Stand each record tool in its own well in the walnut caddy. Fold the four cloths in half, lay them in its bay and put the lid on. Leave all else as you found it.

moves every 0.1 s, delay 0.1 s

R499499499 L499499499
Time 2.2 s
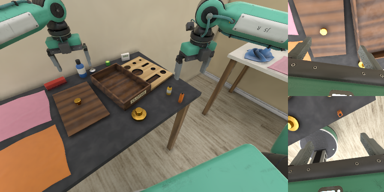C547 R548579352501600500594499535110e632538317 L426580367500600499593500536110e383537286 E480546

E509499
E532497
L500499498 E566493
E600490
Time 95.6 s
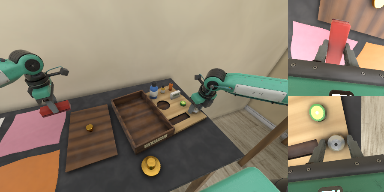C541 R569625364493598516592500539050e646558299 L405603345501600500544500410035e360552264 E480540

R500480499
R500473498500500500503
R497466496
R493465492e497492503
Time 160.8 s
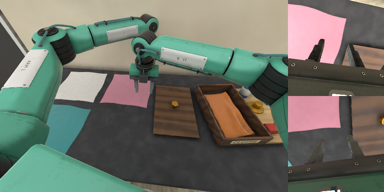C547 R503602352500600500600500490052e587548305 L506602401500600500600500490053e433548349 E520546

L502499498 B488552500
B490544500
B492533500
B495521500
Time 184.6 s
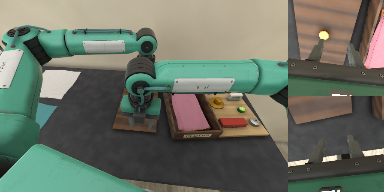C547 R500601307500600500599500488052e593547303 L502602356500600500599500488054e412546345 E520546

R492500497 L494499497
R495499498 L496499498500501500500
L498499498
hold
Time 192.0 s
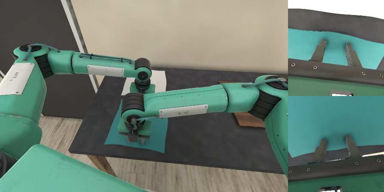C547 R495629307500600500599500485044e586562306 L499629355500600500599500485045e409559345 E520546

hold
L500500499500500500500
hold
R500501499501500501493 L501500499500500500495
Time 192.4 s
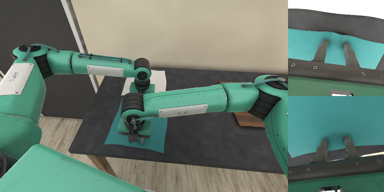C547 R495629306501600500599499485039e586562306 L499629355500600500599500485038e409559345 E520546

hold
hold
hold
R499501499500500500494 L500500499500500500493
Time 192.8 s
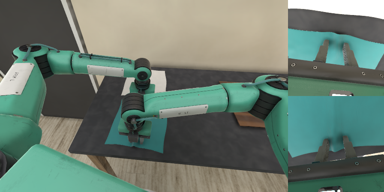C547 R495629306501600500599500485032e586562306 L499629355500600500599500485033e409559345 E520546

hold
R499501499500500501500
hold
R500501499500500501494 L501500499500500500494
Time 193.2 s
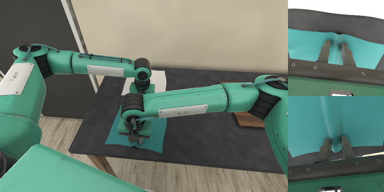C547 R495629307501600500599499485027e586562306 L499629355500600500599500485026e409559345 E520546

hold
hold
hold
R500501499500500500493 L501500499500500500494
hold
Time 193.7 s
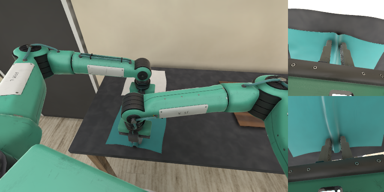C547 R495629307500600500599500485021e586562306 L499629355500600500599500485021e409559345 E520546

hold
hold
R499501499500500501495 L500500499500500500494
hold
hold
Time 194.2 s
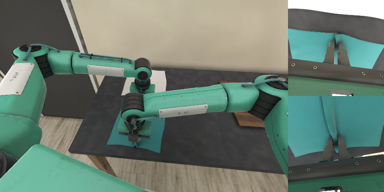C547 R495629307501600500599499485011e586562306 L499629355500600500599500485008e409559345 E520546

hold
R500501499500500500496 L501500498500500500497
hold
L500500499500500500497
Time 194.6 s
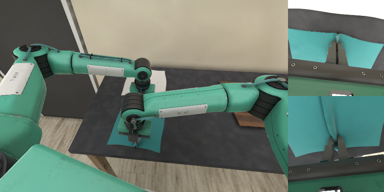C547 R495629306501600500599499485009e586562306 L499629355500600500599500485002e409559345 E520546

hold
R500501499501500501497
R500501499501500501497
R500501499500500500497
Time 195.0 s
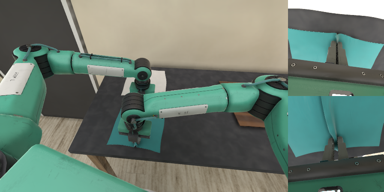C547 R495629306500600500599500485009e586562305 L499629355500600500599500485002e409559345 E520546

R500501499500500500497
R500501499500500500497
R500501499500500501497
R500501499500500500497
R500500499500500500510
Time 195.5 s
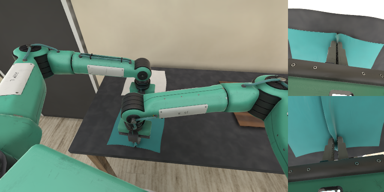C547 R495629306500600500599500485009e586562305 L499629355500600500599500485002e409559345 E520546

R500498499
R500497499500500501506
R500496499
R499496499500500500508
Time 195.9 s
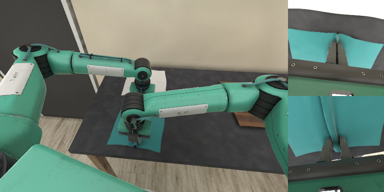C547 R495629306500600500599500485018e586562305 L499629355500600500599500485002e409559345 E520546

R497498500
R496499500501500500506
R497499499
R498500499500500500500
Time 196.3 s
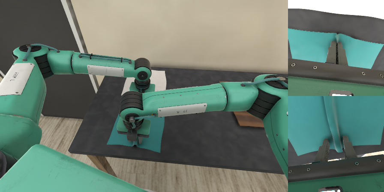C547 R494628307500600500599500485032e585562306 L499629355500600500599500485002e409559345 E520546

R499501499
R500502499
R500502499
R500502499
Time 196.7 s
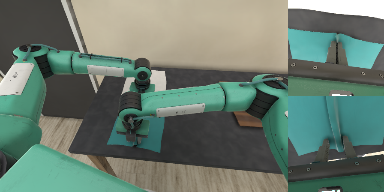C547 R493629307500600500599500485032e585562306 L499629355500600500599500485002e409559345 E520546

R501501499
R501501499
hold
hold
R501501499500500500492
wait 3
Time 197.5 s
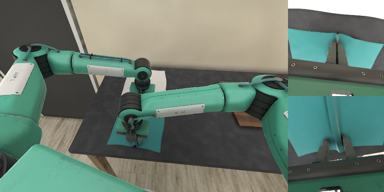C547 R493629307500600500599500485032e584563306 L499629355500600500599500485002e409559345 E520546

hold
hold
R500501499500500501495
hold
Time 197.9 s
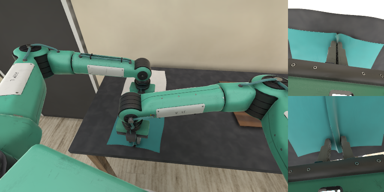C547 R493629307501600500599499485019e584562306 L499629355500600500599500485002e409559345 E520546

hold
R500501499501500500500
R500501499501500500493
hold
